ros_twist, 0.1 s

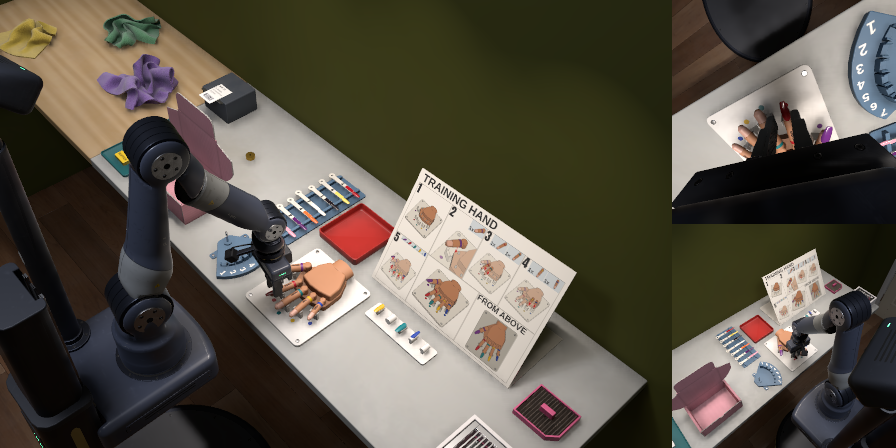R 355 -53 58, 3 1 -100, 20 98 2, 22. Base. Camera -287 -1006 1444, 46 52 -72, 75 -66 -1

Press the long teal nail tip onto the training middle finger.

twist: {linear: {x: 0.124, y: -0.202, z: 0.032}, angular: {x: -0.04, y: 0.02, z: 0.13}}
gripper: {position: 0.023}
cmd_vel: {linear: {x: 0.000, y: 0.000}, angular: {z: 0.00}}
